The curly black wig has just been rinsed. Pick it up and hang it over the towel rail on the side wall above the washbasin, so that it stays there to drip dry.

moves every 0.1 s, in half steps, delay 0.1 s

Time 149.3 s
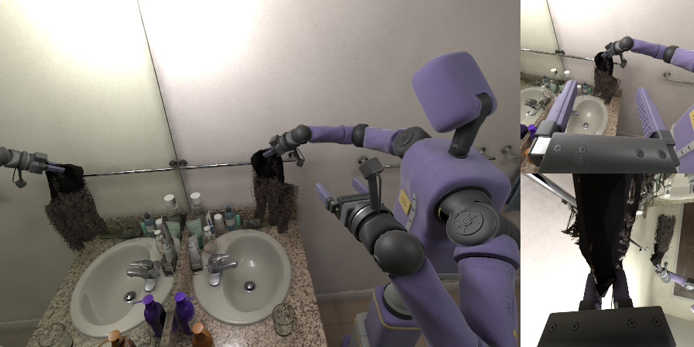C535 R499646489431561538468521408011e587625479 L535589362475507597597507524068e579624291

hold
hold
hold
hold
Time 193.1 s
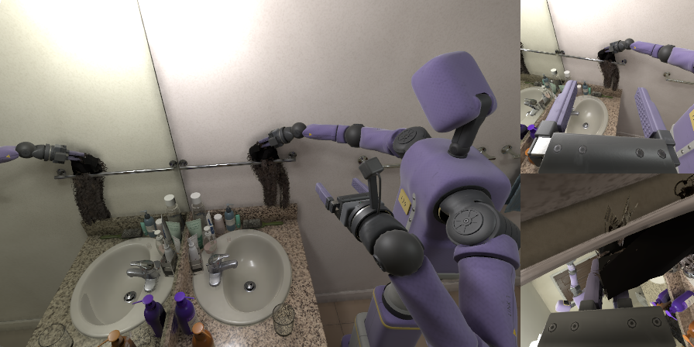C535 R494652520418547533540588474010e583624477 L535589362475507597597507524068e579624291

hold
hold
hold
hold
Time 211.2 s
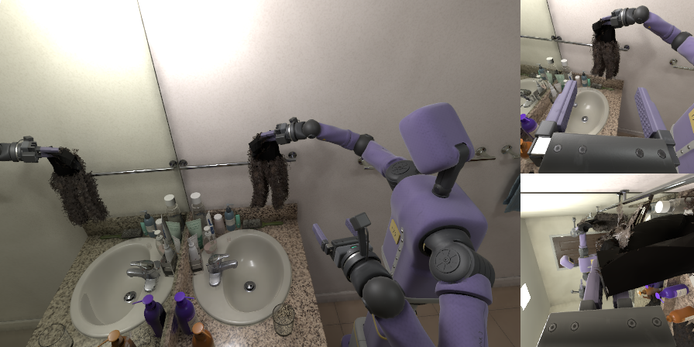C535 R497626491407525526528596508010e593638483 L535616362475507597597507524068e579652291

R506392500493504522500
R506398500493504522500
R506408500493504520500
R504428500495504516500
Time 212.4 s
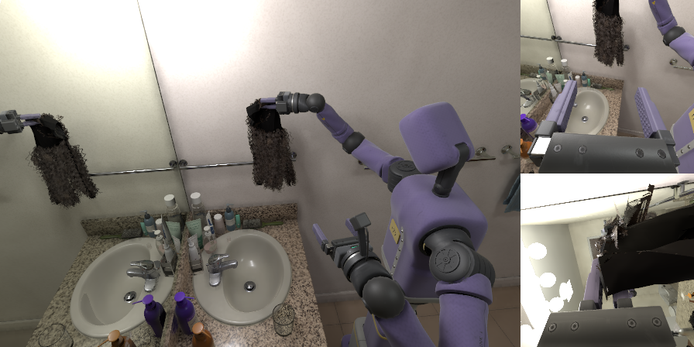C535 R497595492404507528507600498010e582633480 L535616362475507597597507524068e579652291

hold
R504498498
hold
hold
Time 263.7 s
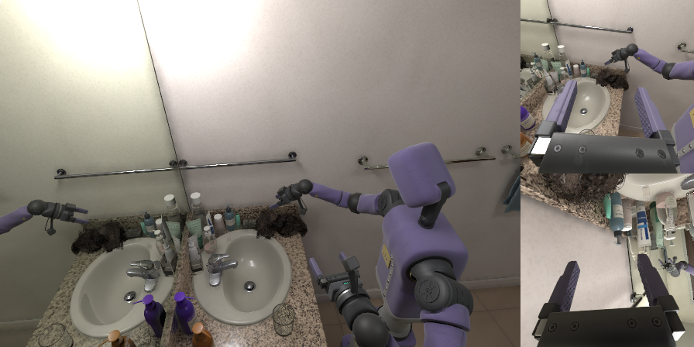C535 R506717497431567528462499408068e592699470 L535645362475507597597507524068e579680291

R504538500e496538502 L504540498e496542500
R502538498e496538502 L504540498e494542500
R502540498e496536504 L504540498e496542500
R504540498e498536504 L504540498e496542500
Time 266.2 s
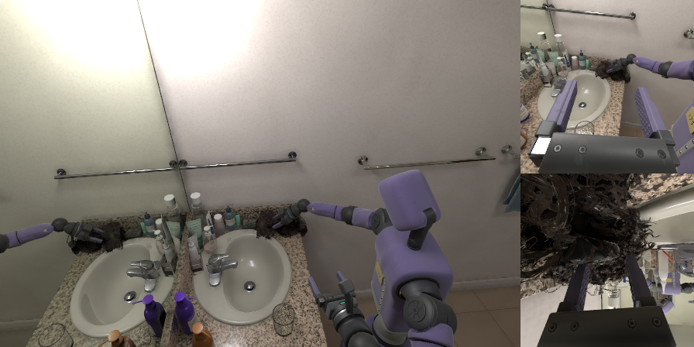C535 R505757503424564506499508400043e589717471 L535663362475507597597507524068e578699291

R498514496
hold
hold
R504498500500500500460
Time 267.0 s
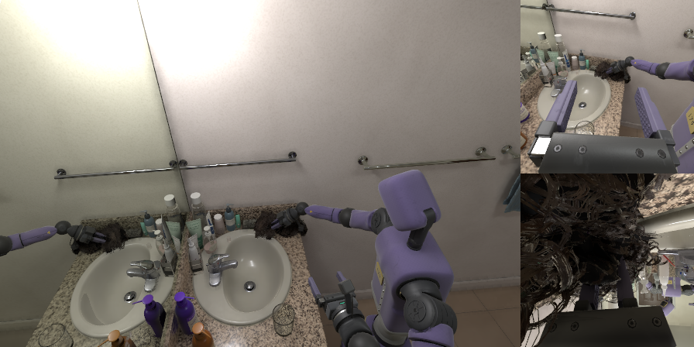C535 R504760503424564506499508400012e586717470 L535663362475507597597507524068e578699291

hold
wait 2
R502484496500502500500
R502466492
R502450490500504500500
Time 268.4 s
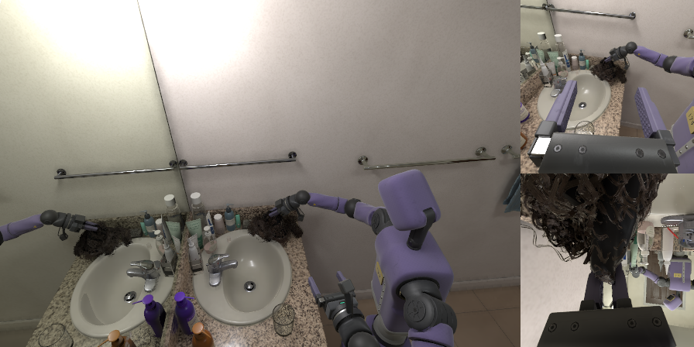C535 R501731496425563518490515402009e592710477 L535663362475507597597507524068e578699291

R492424462516504501500
R495442470512502501500
R497462480508502502500
R500480490
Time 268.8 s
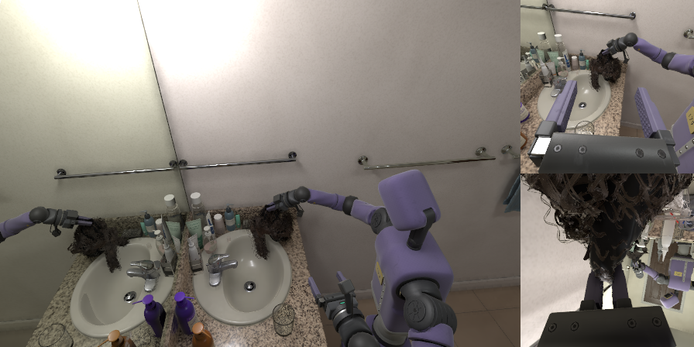C535 R499716488424560527487526404009e588707477 L535663362475507597597507524068e578699291

hold
hold
hold
hold
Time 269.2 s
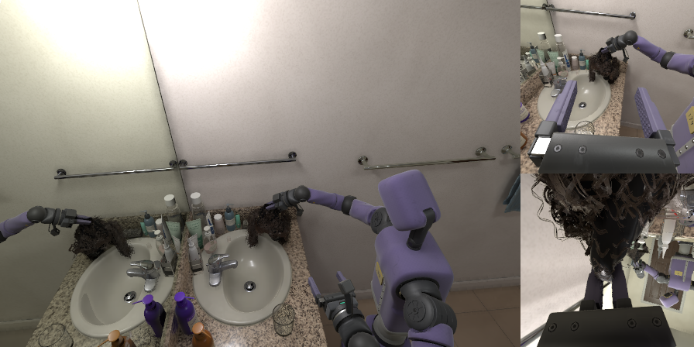C535 R499714487424559528486528405009e587706477 L535663362475507597597507524068e578699291

R504496498
R504492498 L504494498
R504484498e496486498 L504486498e496488502
R504474498e498474500 L504478498e498478502
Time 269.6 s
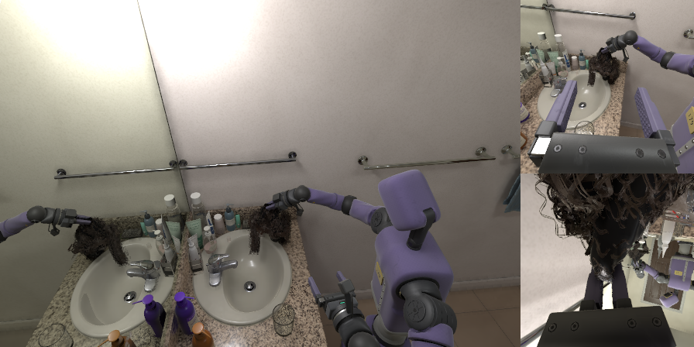C535 R499713487424559528486527405009e587706477 L535663362475507597597507524068e578699290

R504468500e498466498 L504470498e498472502
R504462500e498462498 L504462496e498464502
R504454498e496458498 L504456496e496458502
R504448498e494456498 L504450498e492456502
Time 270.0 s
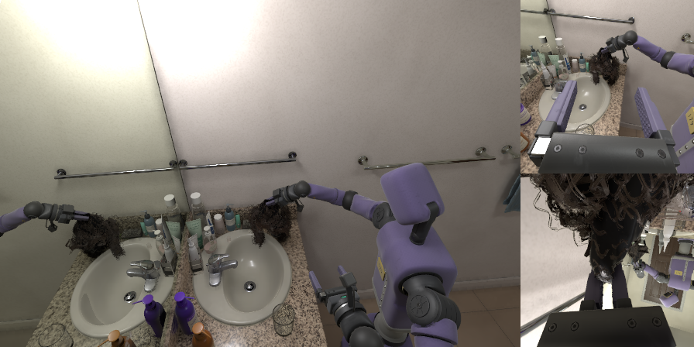C535 R499706487424559528486527405009e587699477 L535656362475507597597507524068e578692291

R504450498e494456498 L504452498e494456502
R504454498e496458498 L504456498e496458502
R504458498e496460498 L502460498e496462502
R504462498e496462496 L502464498e498464502
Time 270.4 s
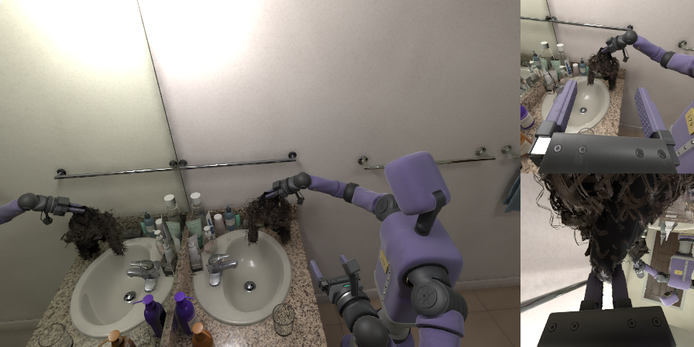C535 R499696487424559528486528405009e587689478 L535646362475507597597507524068e577682291

R502460498e496462496 L504462498e498462502
R504460498e496462496 L504462498e498464502
R504458498e496460498 L504460496e496462502
R504458498e496462498 L504460496e496462502
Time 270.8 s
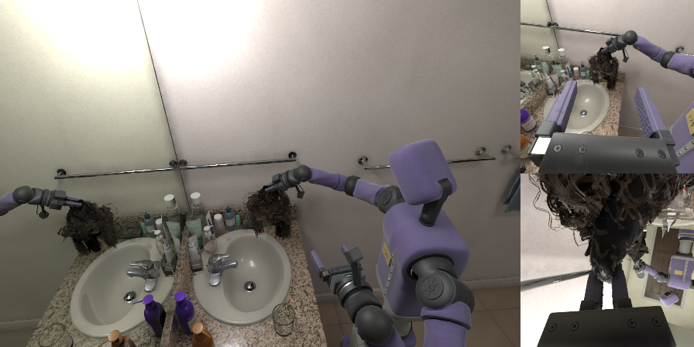C535 R499688487424559528486527405009e587680478 L535637362475507597597507524068e578674291

R504458498e496464496 L504462498e496464502
R504460498e496464496 L504462498e498464504
R504456498e496460496 L504460498e498460502
R504456498e496458498 L504460498e498460502
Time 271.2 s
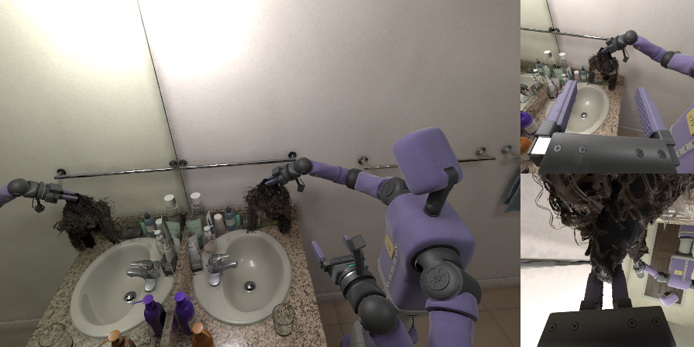C535 R499679487424559528486527405009e587671477 L535629362475507597597507524068e578665291

R504460498e496460498 L504460498e496462502
R504462498e496464496 L502462496e496464502
R504456498e494462496 L502460496e496462502
R504458498e496460498 L504460498e496462502
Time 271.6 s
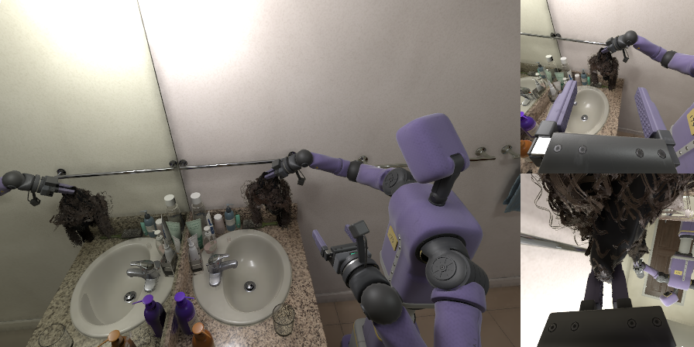C535 R499670487424559528486527405009e588662477 L535620362475507597597507524068e578656291

R504460498e496462498 L504462498e498464502
R504458500e496462496 L504462498e496464502
R504458498e494460496 L504460498e496462502
R504458498e496460498 L504460496e496460502
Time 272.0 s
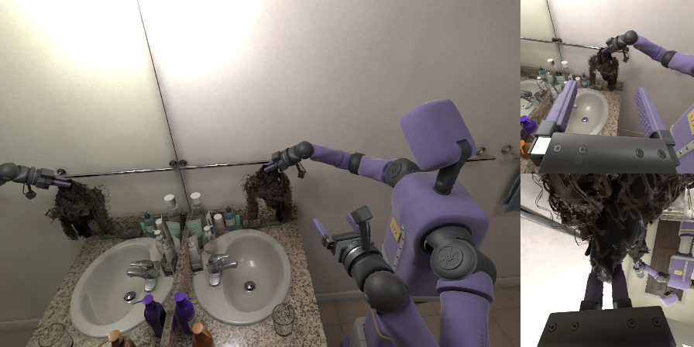C535 R499661487424559528486527405009e588653478 L535611362475507597597507524068e578647291

R504458498e496462498 L504462496e496462502
R504460498e494464496 L504462498e496464502
R504460498e496464496 L504462498e496464504
R504456498e496460498 L504458496e496460502
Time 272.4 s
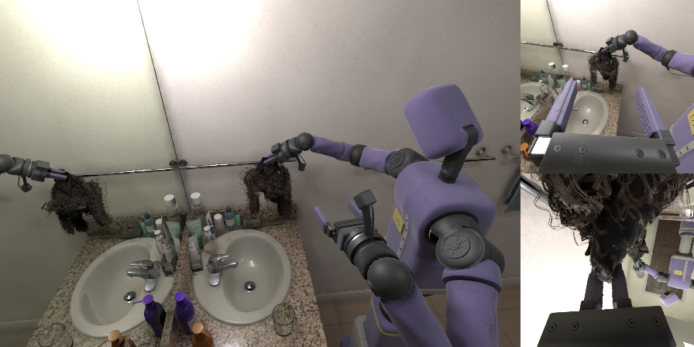C535 R499653487424559528486527405009e588644478 L535603362475507597597507524068e578639291

R504460498e496460498 L504460496e496462502
R504460498e496462498 L504462498e496462502
R504462498e496464498 L504464498e496464502
R504466498e496466498 L504470498e498470502
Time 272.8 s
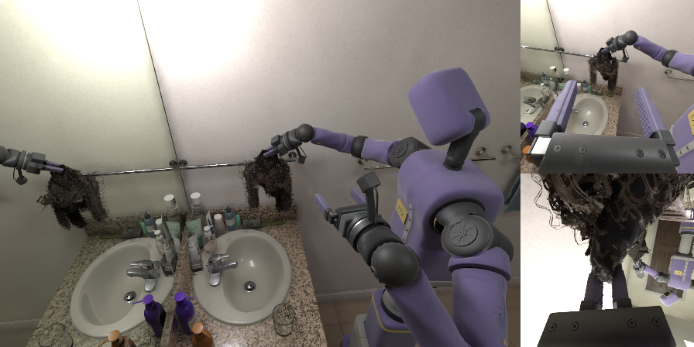C535 R499644487424559528486527405009e588635478 L535594362475507597597507524068e578630291

R504474498e498470496 L504478496e502476504
R504484498e498482496 L504486496e500484502
L504494498
hold
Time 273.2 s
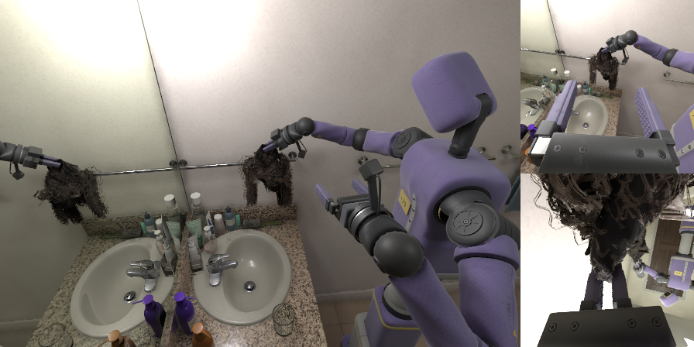C535 R499639487424559528486527405009e588628478 L535589362475507597597507524068e579624291

hold
hold
hold
hold
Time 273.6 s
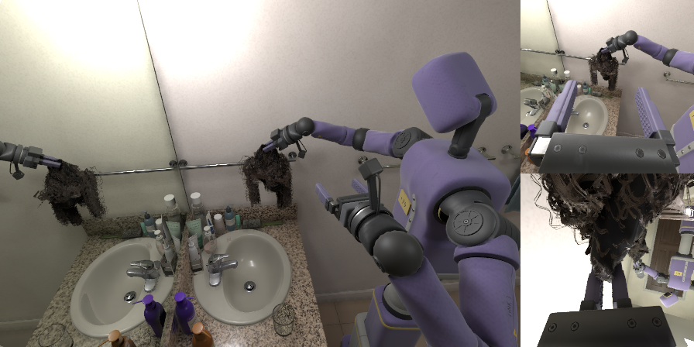C535 R498639487424559528486527405009e588628478 L535589362475507597597507524068e579624291

hold
hold
hold
hold
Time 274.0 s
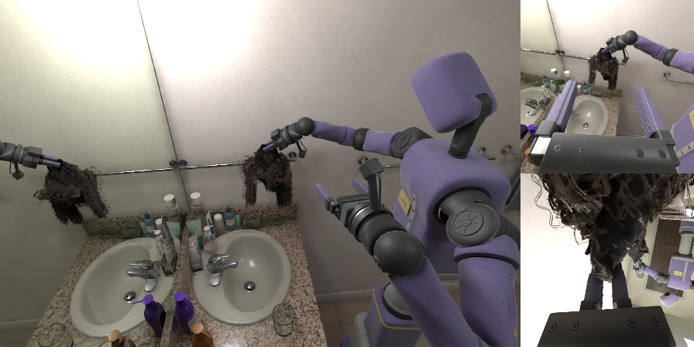C535 R499639487424559528486527405009e588628478 L535589362475507597597507524068e579624291

hold
hold
hold
hold
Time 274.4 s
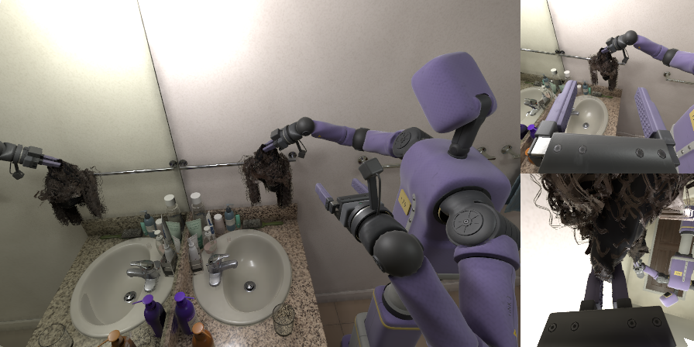C535 R498639487424559528486527405009e588628478 L535589362475507597597507524068e579624291

hold
hold
hold
hold
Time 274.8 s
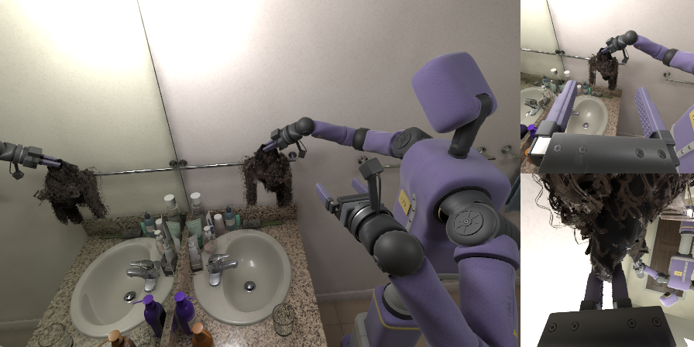C535 R499639487424559528486527405009e588628478 L535589362475507597597507524068e579624291

hold
hold
hold
hold
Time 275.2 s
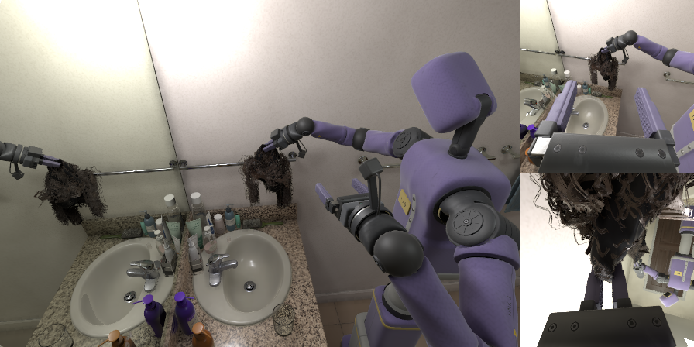C535 R498639487424559528486527405009e588628478 L535589362475507597597507524068e579624291

hold
hold
hold
hold
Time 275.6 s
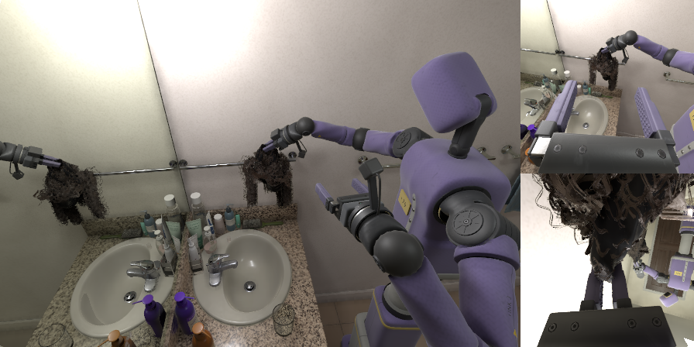C535 R498639487424559528486527405009e588628478 L535589362475507597597507524068e579624291

hold
hold
hold
hold
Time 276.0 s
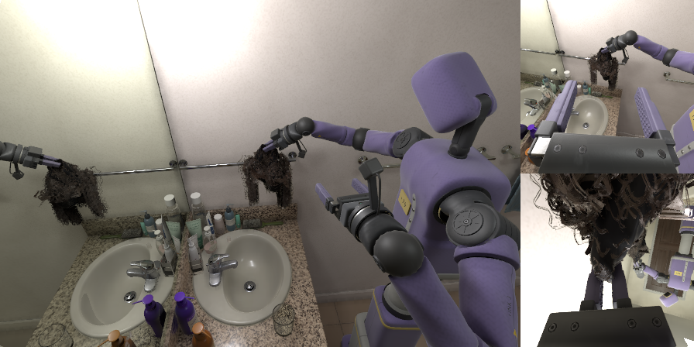C535 R498639487424559528486527405009e588628478 L535589362475507597597507524068e579624291

hold
hold
hold
hold
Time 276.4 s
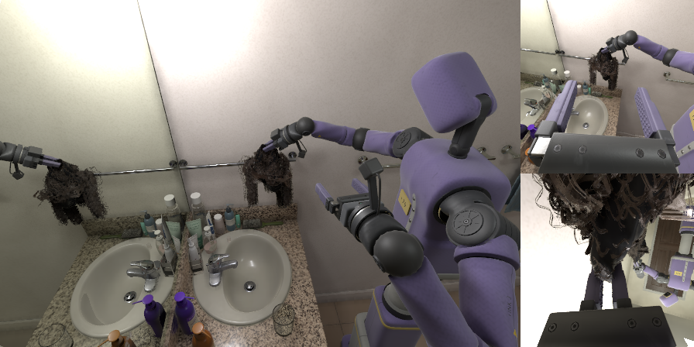C535 R498639487424559528486527405009e588628478 L535589362475507597597507524068e579624291

hold
hold
hold
hold
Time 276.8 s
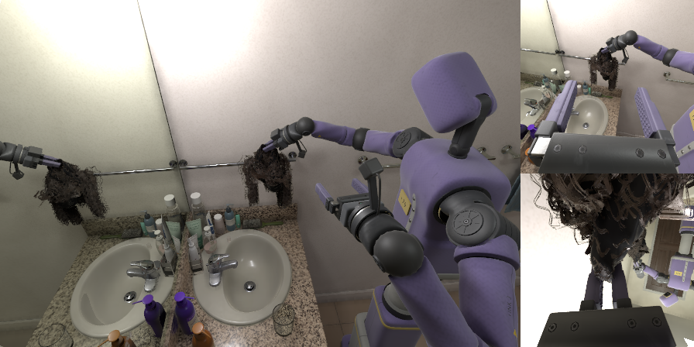C535 R498639487424559528486527405009e588628478 L535589362475507597597507524068e579624291

hold
hold
hold
hold
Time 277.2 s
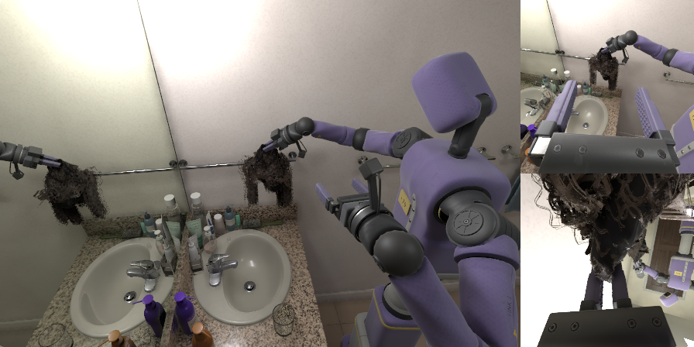C535 R498639487424559528486527405009e588628478 L535589362475507597597507524068e579624291

hold
hold
hold
hold
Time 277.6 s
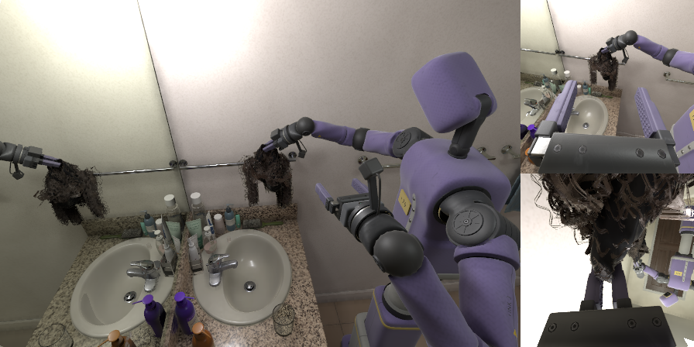C535 R498639487424559528486527405009e588628478 L535589362475507597597507524068e579624291

hold
hold
hold
hold
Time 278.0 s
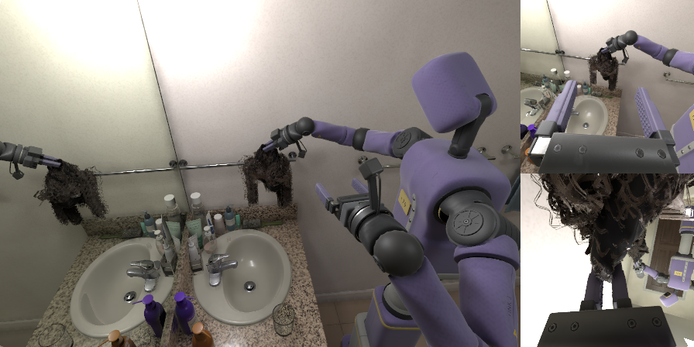C535 R498639487424559528486527405009e588628478 L535589362475507597597507524068e579624291

hold
hold
hold
hold
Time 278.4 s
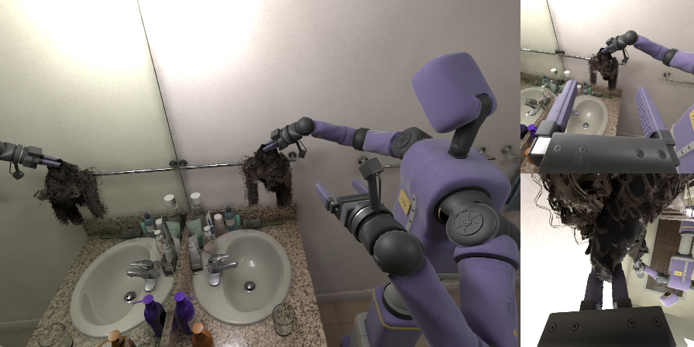C535 R498639487424559528486527405009e588628478 L535589362475507597597507524068e579624291

hold
hold
hold
hold
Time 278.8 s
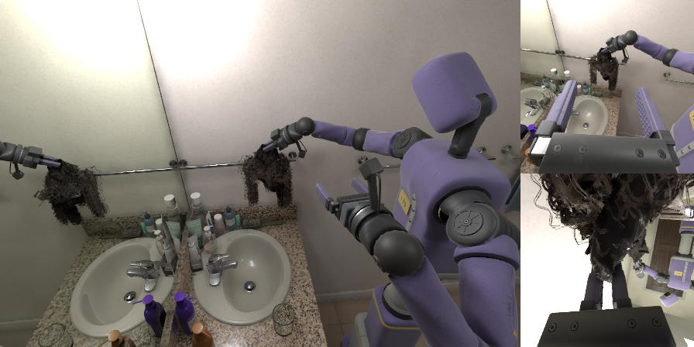C535 R498639487424559528486527405009e588628478 L535589362475507597597507524068e579624291

hold
hold
hold
hold
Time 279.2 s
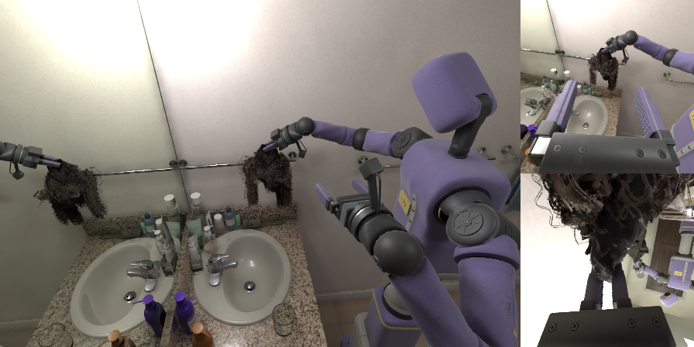C535 R498639487424559528486527405009e588628478 L535589362475507597597507524068e579624291

hold
hold
hold
hold
